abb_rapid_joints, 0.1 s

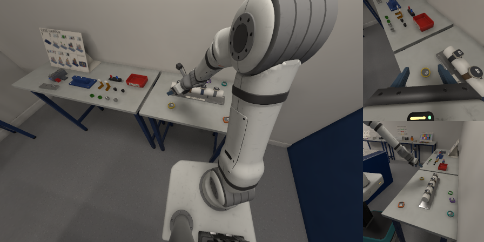R joints -18 17 124 87 26 64, 546 255 181, 40 58 -71, 82 -57 0, 75. Torso joints 511. Camera -6 157 679, 55 5 -83, 9 -100 0
MoveAbsJ [-17.6,17.0,123.7,87.4,25.7,64.1], vmax, fine, tool0;
g_MoveTo 75.0;
Set_torso [510.5];

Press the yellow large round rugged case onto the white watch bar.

MoveAbsJ [-17.5,18.6,123.6,89.9,26.0,60.7], vmax, fine, tool0;
